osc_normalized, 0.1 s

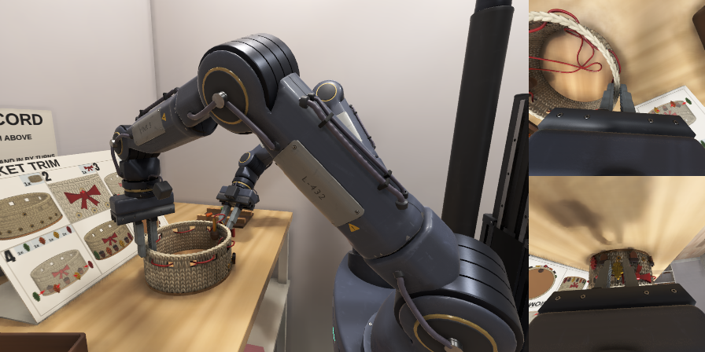R 483 -141 57, 18 68 -71, -97 25 0, 21. L 569 76 85, 0 0 -100, 56 83 0, 11. Base. Camera 213 520 347, 22 -95 -20, -97 -23 1

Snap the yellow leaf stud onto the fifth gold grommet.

[-0.002, 0.012, -0.039, 0.000, 0.000, 0.000, 1.00, 0.000, 0.000, 0.000, 0.000, 0.000, 0.000, 1.00, 0.000, 0.000, 0.000]
